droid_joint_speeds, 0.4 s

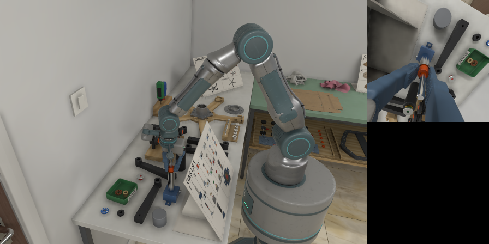R joints -1 24 118 -9 37 107, 503 -16 166, 2 -10 -100, 99 -16 4, 21. Torso joints 164. Base. Camera 446 853 908, 0 -86 -52, -100 -1 1

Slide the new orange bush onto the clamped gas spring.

[0.00, 0.00, 0.00, 0.00, 0.00, 0.00, 0.60, 0.000, 0.000, 0.000, 0.000]
